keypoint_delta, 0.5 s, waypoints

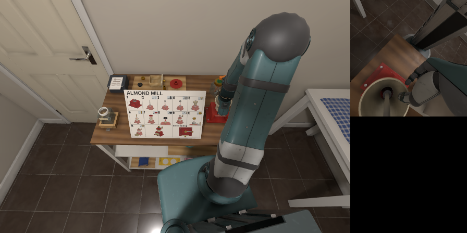R 257 706 493, 5 80 60, -7 60 -79, 11, tips 15 29 125, 16 66 125, 7 43 73. Base. Head -12 58. Camera 1703, 0 85 52, 100 0 0

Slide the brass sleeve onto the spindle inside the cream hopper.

R498462477503487511505485521t500500500i500500500m500500500 B500500500 E501500
